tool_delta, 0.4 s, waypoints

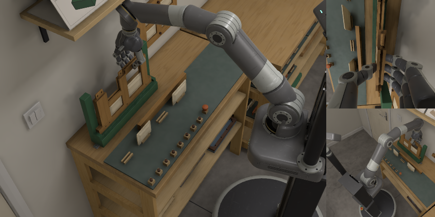R -201 1239 1376, -8 100 5, -83 -10 55, 14, tips 0 -20 176, 30 17 178, 0 17 178, -30 17 178. Base. Camera 1505, -4 75 66, 100 5 0

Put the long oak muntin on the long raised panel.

R500498522500500500486t500522489i500489496m500487495r500489496 B500500500
